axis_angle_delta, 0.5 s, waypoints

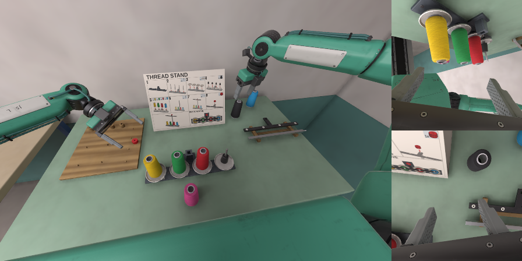R 624 -316 982, 16 4 -99, 27 -96 0, 66. L 481 174 958, -46 -72 -51, 68 -66 31, 100. Base. Camera 133 -13 1319, 66 -11 -74, -16 -99 0

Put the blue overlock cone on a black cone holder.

right position: 13.8 -14.1 -4.6; rotation: 0.21 -0.98 -0.05 5.8
left position: 0.0 0.0 0.0
base: 0.0 0.0 0.0
